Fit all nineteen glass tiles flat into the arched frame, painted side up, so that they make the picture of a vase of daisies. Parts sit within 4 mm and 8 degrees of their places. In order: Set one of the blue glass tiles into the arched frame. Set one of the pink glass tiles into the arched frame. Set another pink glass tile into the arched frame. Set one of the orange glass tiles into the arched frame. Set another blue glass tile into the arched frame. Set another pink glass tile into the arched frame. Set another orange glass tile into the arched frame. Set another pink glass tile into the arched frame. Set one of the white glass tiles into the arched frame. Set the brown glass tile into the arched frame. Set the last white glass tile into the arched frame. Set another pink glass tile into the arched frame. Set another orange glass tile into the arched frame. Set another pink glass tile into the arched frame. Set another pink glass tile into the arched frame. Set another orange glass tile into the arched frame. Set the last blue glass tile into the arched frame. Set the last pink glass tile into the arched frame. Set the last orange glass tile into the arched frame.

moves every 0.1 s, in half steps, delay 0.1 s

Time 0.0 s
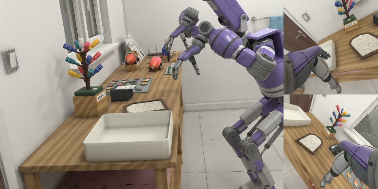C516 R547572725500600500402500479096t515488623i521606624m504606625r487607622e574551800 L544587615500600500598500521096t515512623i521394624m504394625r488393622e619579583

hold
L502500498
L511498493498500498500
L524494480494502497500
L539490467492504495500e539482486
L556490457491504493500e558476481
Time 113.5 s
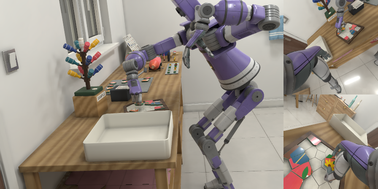C516 R483634666499600510513510401026t517519607i517575608m506544563r490543556e502578754 L560572613529594485595470496096t515512623i521394624m504394625r488393622e641532619

hold
hold
R498504502500498502500
R498510502
R500512500
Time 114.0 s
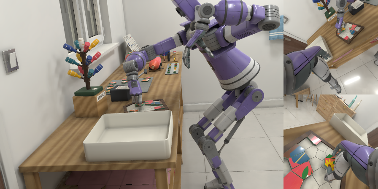C516 R483635666498600510513510401026t517519607i517575608m506544563r490543556e502578754 L560572613529594485595470496096t515512623i521394624m504394625r488393622e641532619

R500510500
R500510500
R500512500
R500508498
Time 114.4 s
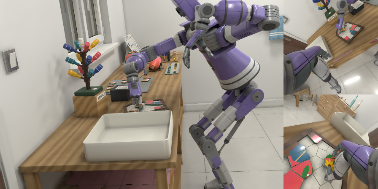C516 R482638666498600510513510401026t517519607i517575608m506544563r490543556e502579754 L560572613529594485595470496096t515512623i521394624m504394625r488393622e641532619

R498506498
hold
hold
hold
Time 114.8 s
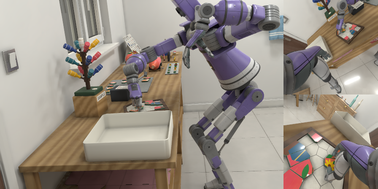C516 R482639666498600510513510401026t517519607i517575608m506544563r490543556e503580753 L560572613529594485595470496096t515512623i521394624m504394625r488393622e641532619

Rt500505499i501495499
Rt500499500i500499500
R500498500t499499500i500501500
Rt500498500i500502500
Ri500503500
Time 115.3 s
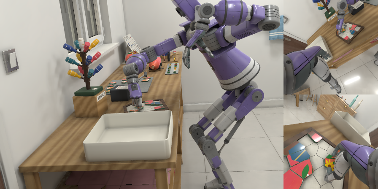C516 R482639666498600510513510401027t517518607i517575608m506544563r490543556e503580753 L560572613529594485595470496096t515512623i521394624m504394625r488393622e641532619

Ri499502500m500499503r500499502
Rt500499500m500500506r500499505
Rm500500506r500499505
R500496500t499500500m500500506r500499506
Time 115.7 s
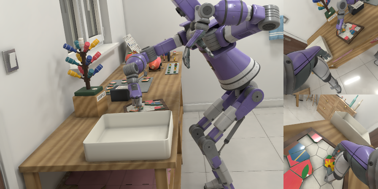C516 R482639666498600510513510401029t517516607i516577608m506544566r490542558e503580753 L560572613529594485595470496096t515512623i521394624m504394625r488393622e641532619

R500486500m500500504
R498476504m500500503r500499503
R495470508500502500500m500500502r500500502
R488460521500504498500
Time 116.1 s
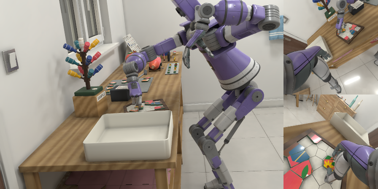C516 R482636666498600510513510401029t516516607i516577608m506544572r490540564e502579754 L560572613529594485595470496096t515512623i521394624m504394625r488393622e641532619

R478448542500508498500m500500501r500500501
R466442565500514500500m500500501e484464565
R454440588500518500500e486462583
R444446603500520500500e494470590
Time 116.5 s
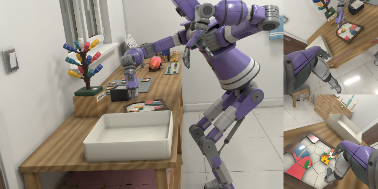C516 R479628672499600510509510401029t516516607i516577608m506544574r490540566e500574762 L560572613529594486595470496096t515512623i521394624m504394625r488393622e641533619

R442456609500522498500e503478593
R444466609500522498500e508480585
R439474613500522500500
R439482613500522500500
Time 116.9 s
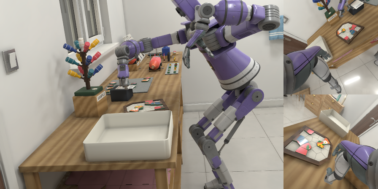C516 R466616698501600509491509401029t516516607i516577608m506544574r490540566e500568782 L560572613529594486595470496096t515512623i521394624m504394625r488393622e641532619

R439490613502522500500
R437496617502524500500e521494560
R441500613500524500500e519494552
R439500617500524500500e518492546
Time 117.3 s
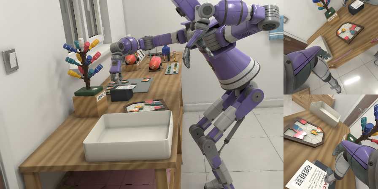C516 R453613722502600509475509404029t516516607i516577608m506544574r490540566e504567797 L560572613529594486595470496096t515512623i521394624m504394625r488393622e641532619

R439502615500522500500
R439508613500522500500
R439518613502522500500
R442534611502522500500
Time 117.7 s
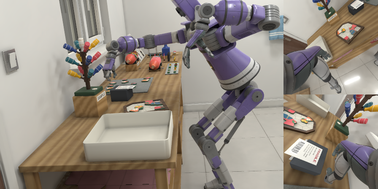C516 R440614747504600508458509409029t516516607i516577608m506544574r490540566e508566805 L560572613529594486595470496096t515512623i521394624m504394625r488393622e641532619

R444550605502522500500
R452560590500518500500
R462566569500514500500
R473562548502510502500
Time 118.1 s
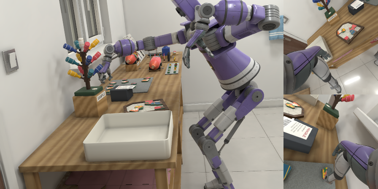C516 R428623770506600507445509417029t516516607i516577608m506544574r490540566e507570804 L560572613529594485595470496096t515512623i521394624m504394625r488393622e641532619

R483546529502506502500
R491532515
R496524504502502500500
R498516500
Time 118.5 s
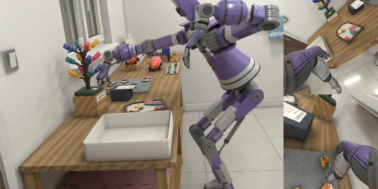C516 R424634777506600507441509420029t516516607i516577608m506544574r490540566e506574798 L560572613529594485595470496096t515512623i521394624m504394625r488393622e641532619

hold
hold
hold
R507512495
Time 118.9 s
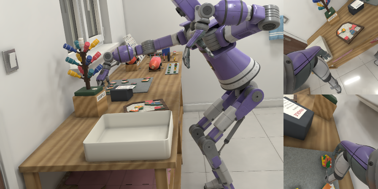C516 R424636777506600508440510420029t516516607i516577608m506544574r490540566e505575796 L560572613529594485595470496096t515512623i521394624m504394625r488393622e641532619

R511522489500498500500
R509522491e503506506
R502516496
R500508498
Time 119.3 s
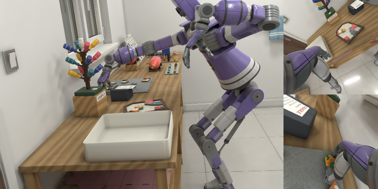C516 R425640776506599508441510420029t516516607i516577608m506544574r490540566e506576798 L560572613529594485595470496096t515512623i521394624m504394625r488393622e641532619

R500504498
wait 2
Rt501504499i501497500
Rt501506499i501495500
Rt501506499
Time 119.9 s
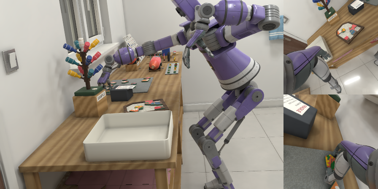C516 R425641776506600508441510420028t516517607i516577608m506544574r490540566e506577797 L560572613529594485595470496096t515512623i521394624m504394625r488393622e641532619

Ri500495500
Rt500500499i500498499
Rt500503499i501495498m500500497r500500498
R500498500t500504499i501495498r500500497
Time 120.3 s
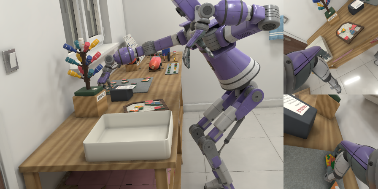C516 R425641776506600508441510420023t517520607i517574608m506544574r490540566e506577797 L560572613529594485595470496096t515512623i521394624m504394625r488393622e641532619

R500490500t500506499i501494498m500500497
R500478500t500507498m500500497r500500497
R502468498t500508498i501492498m500500497r500500497
R505458492500504500500t500509498m500500497
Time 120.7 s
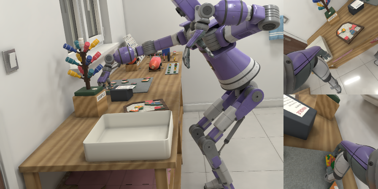C516 R425638775506600508441510420023t516520607i517573607m506544570r490540563e506576798 L560572613529594485595470496096t515512623i521394624m504394625r488393622e641532619

R512444479500510500500i501491497m500500497r500501497
R522428462500518500500t501511497i502490497m500500497
R538420435500528500500e525456555
R552426414498538500500m500500497r500501498
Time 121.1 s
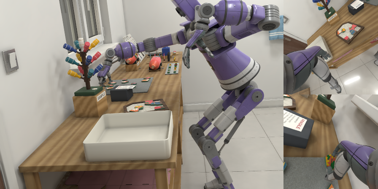C516 R428627771506600508435510424023t516520607i517572607m506544566r490541559e509571806 L560572613529594485595470496096t515512623i521394624m504394625r488393622e641532619

R562444397498546500500
R564464389498548498500
R567482384498550498500i501490497m500501499r500501498
R567492382498552500500
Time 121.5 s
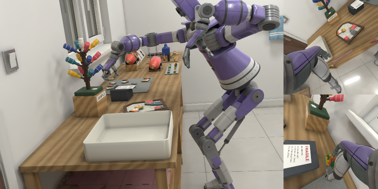C516 R440614750508600506415510448023t517520607i517572608m506544564r490542557e511563812 L560572613529594485595470496096t515512623i521394624m504394625r488393622e641532619

R569498380498554500500e462494432
R569500382498554498500e458498412
R569502380500554498500e458500392
R567506386500554500500e465506380
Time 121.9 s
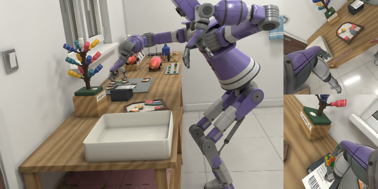C516 R455613725509600501402509485023t517520607i517572608m506545563r490543555e504563798 L560572613530594485595470496096t515512623i521394624m504394625r488393622e641532619

R569514384500554500500e474514369
R566526390500550500500e487522362
R564542391500548500500e501530357
R560556397500546500500
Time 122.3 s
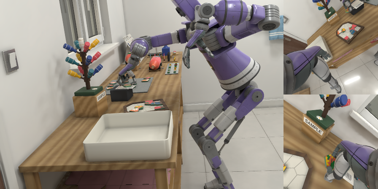C516 R469616700509600498403509523023t517520607i517572608m506545563r490543555e498565771 L560572613530594485595470496096t515512623i521394624m504394625r488393622e641532619

R552564412500540500500
R540562435498530500500
R526548454498520500500
R517532471500512500500
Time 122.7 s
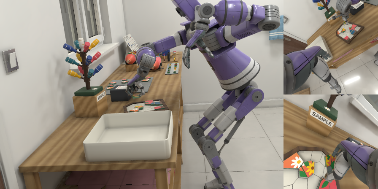C516 R480629681508600495414510550023t517520607i517572608m506545563r490543555e503575746 L560572613529594485595470496096t515512623i521394624m504394625r488393622e641532619

R507522487500506500500
R502518496
R500510500
hold
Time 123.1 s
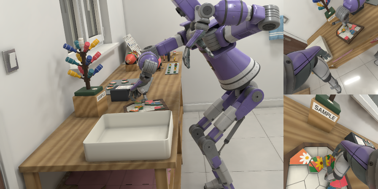C516 R483635677508600495417510555023t517520607i517572608m506545563r490543555e506578740 L560572613529594485595470496096t515512623i521394624m504394625r488393622e641533619

hold
R500500500
hold
R502504500500496500500
R502508500500494500500
R502510502
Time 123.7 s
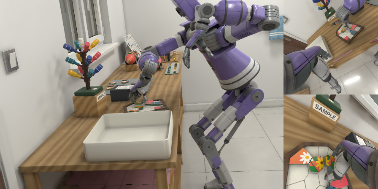C516 R483636677508600495417510554023t517520607i517572608m506545563r490543555e506579741 L560572613529594485595470496096t515512623i521394624m504394625r488393622e641533619

R500510500
R500510500
R500510500e500498498
R500508498
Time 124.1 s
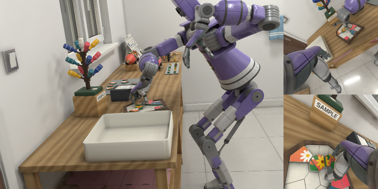C516 R483638677508600495416510553023t517520607i517572608m506545563r490543555e506580741 L560572613529594485595470496096t515512623i521394624m504394625r488393622e641533619

R500506496
Rt500511496
hold
hold
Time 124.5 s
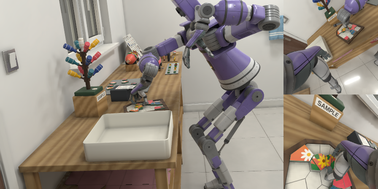C516 R483639677508600495416510553023t517520607i517572608m506545563r490543555e506580741 L560572613529594485595470496096t515512623i521394624m504394625r488393622e641532619

Rt500506498i501495498
R500498500t500499500i500499500
Ri500501500
Rt500498500i500502500
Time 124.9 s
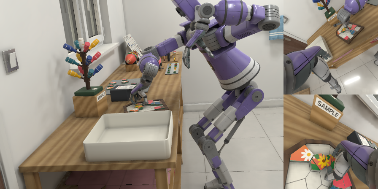C516 R483639677508600495416510553024t517519607i517573608m506545563r490543555e506580741 L560572613529594485595470496096t515512623i521394624m504394625r488393622e641532619

Rt499498500i500503500
Rt499497500i499503500
Rt499497500i499504500m500499505r500498505
Rt500498500m500498507r500499505
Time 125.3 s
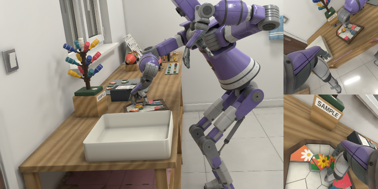C516 R483639677508600495416510553028t516517607i516575608m506545563r490543555e506580741 L560572613529594485595470496096t515512623i521394624m504394625r488393622e641532619

Rm500498507r500499505
Rm500500506r500499506
R500496500m500501504
R500486500m500501503r500499504
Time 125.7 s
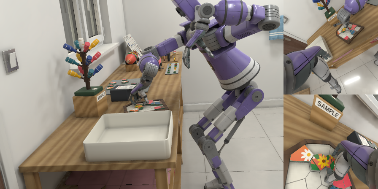C516 R483639677508600495416510553030t516515607i516578608m506543572r490541563e506579741 L560572613529594485595470496096t515512623i521394624m504394625r488393622e641532619

R498476502
R495468506
R486458517
R475446534e479464536
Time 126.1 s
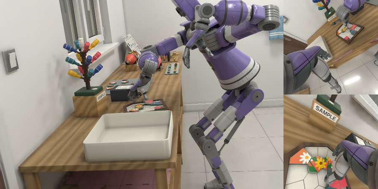C516 R482633678508600495416510553031t516515607i516578608m506544574r490540566e505577741 L560572613529594486595470496096t515512623i521394624m504394625r488393622e641532619

R459438556e471442556
R445436577e471440576
R435442592e478456590
R433452600e485468597
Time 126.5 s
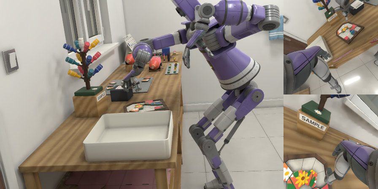C516 R473620691508600495416510553031t516515607i516578608m506544574r490540566e500567753 L560572613529594486595470496096t515512623i521394624m504394625r488393622e641532619

R432466606e491472594
R432478610
R438490611
R441496613
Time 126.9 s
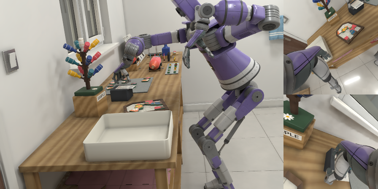C516 R458614715508600495416510553031t516515607i516578608m506544574r490540566e498562774 L560572613529594486595470496096t515512623i521394624m504394625r488393622e641533619

R443498617e518494588
R447500618e523490582
R449500622e528502583
R453502622e529510573
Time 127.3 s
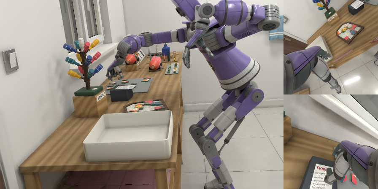C516 R446613740509599495416510553031t516515607i516578608m506544574r490540566e502560792 L560572613529595486595470496096t515512623i521394624m504394625r488393622e641532619

R458504625e532504569
R462506625e534500565
R469510624e533502557
R472514624e535502553
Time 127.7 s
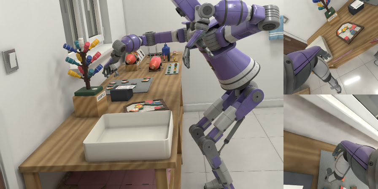C516 R437614767509599495416510553031t516515607i516578608m506544574r490540566e509561808 L560572613529594486595470496096t515512623i521394624m504394625r488393622e641533619

R476518626e536504549
R480520629e536506545
R486524625e535508539
R490528626e535510535
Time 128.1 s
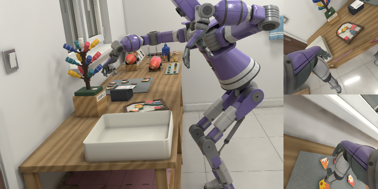C516 R433618794509599495416510553031t516515607i516578608m506544574r490540566e516562818 L560572613529594486595470496096t515512623i521394624m504394625r488393622e641533619

R497534624e531508531
R501540625
R502542611
R505546597
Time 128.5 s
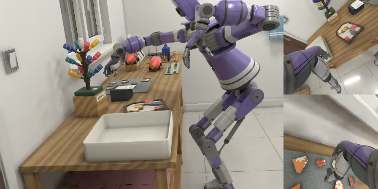C516 R432626821509599495416510553031t516515607i516578608m506544574r490540566e522564824 L560572613529594486595470496096t515512623i521394624m504394625r488393622e641533619

R505540573
R505530551
R502522526
R501518510
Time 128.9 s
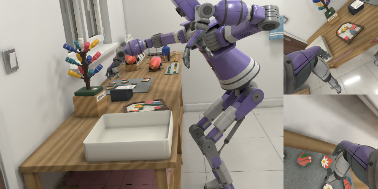C516 R433634835509599495416510553031t516515607i516578608m506544574r490540566e524568826 L560572613529594485595470496096t515512623i521394624m504394625r488393622e641533619

R500514500
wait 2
R500500500
hold
R496506496
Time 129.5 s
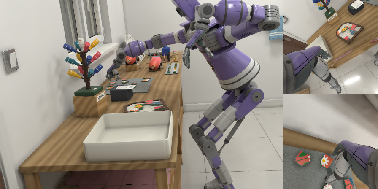C516 R433636836508600495416510553031t516515607i516578608m506544574r490540566e524569825 L560572613529594485595470496096t515512623i521394624m504394625r488393622e641533619

R493516489
R491522489
R495522493
R498514498
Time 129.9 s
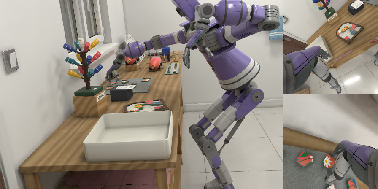C516 R432639834509600495416510553031t516515607i516578608m506544574r490540566e522571823 L560572613529594485595470496096t515512623i521394624m504394625r488393622e641533619

hold
hold
hold
Rt501505499i501495500
hold
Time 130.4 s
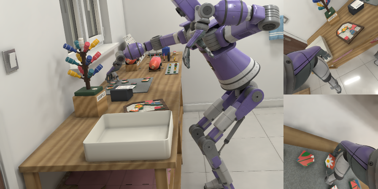C516 R432641834508600495416510553031t516515607i516578608m506544574r490540566e522572823 L560572613529594485595470496096t515512623i521394624m504394625r488393622e641533619

hold
Rt499500500i500499500
Rt499503499i500496498m500500499r500500499
Rt500505499i501494498m500500497r500500497
R500494500t501506499i501494498
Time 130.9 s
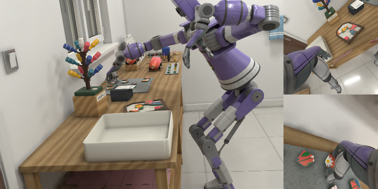C516 R432640834508600495416510553025t516519606i516574608m506544574r490540566e522572823 L560572613529594485595470496096t515512623i521394624m504394625r488393622e641533619

R500484500t501507499i501493499m500500497r500500497
R500474496i501493498m500500497r500500497
R503470490500496500500t500509498i501492498m500500497
R509464473500490500500m500500497r500500497e514476517
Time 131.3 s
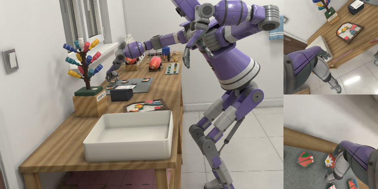C516 R432637834508600495416510553025t517519607i517573608m506544570r490540562e522570824 L560572613529594485595470496096t515512623i521394624m504394625r488393622e641533619

R515454447500482500500t500510497i501491497m500500497r500501497
R523450422500472500500
R531452400498462500500t501511497m500500497r500501498
R535454385498458500500
